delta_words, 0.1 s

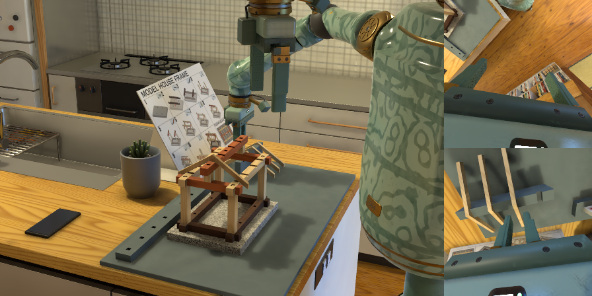R 56 627 1738, 0 100 1, -40 1 -92, 21. L 71 250 924, 0 100 0, 21 0 -98, 110. Base. Camera 732, 0 34 94, 100 -1 0

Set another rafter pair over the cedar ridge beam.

R left 2 down 20 away 1 tipaway 0 L right 0 B500500500
